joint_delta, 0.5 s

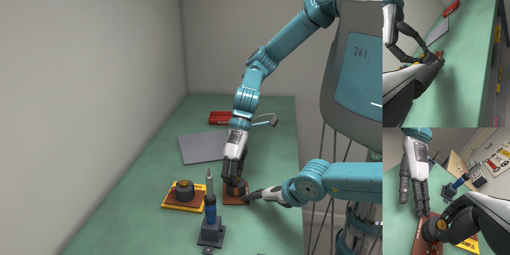R joints 33 37 -61 102 32 -51 20, 427 -115 63, 0 0 -100, 78 62 0, 26, tips 15 26 125, 21 67 126, 4 67 125. L joints 50 26 -91 83 60 -32 -13, 383 26 -3, 1 2 -100, -29 96 1, 30, tips 56 -104 74, 27 -143 97, 4 -154 102. Torso joints 458. Base. Camera 761 543 587, -27 -86 -44, -94 33 -7

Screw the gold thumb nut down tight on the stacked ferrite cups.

R501500499498504501498478t500508500i500492500m501495500 L506483491479501465508485t500500500i500500501m500518515 B500500500
